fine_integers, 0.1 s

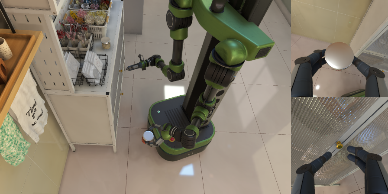R 311 -444 519, 89 -25 -37, -44 -63 -64, 39, tips 0 -29 145, 12 27 147, -12 27 147. L 428 255 699, 79 -26 -55, -25 -96 10, 47, tips 0 32 145, 12 -32 147, -12 -34 146. Camera 696 745 1798, -26 -55 -80, -93 35 6
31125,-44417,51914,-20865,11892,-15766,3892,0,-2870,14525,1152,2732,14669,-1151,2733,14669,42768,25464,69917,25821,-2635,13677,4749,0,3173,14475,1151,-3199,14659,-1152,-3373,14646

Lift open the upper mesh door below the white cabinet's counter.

34139,-45288,50406,-19975,11179,-17245,3881,0,-2812,14540,1152,2711,14679,-1151,2711,14679,42760,25449,69949,25822,-2637,13680,3258,0,1480,14026,1151,-1796,14363,-1151,-1775,14342
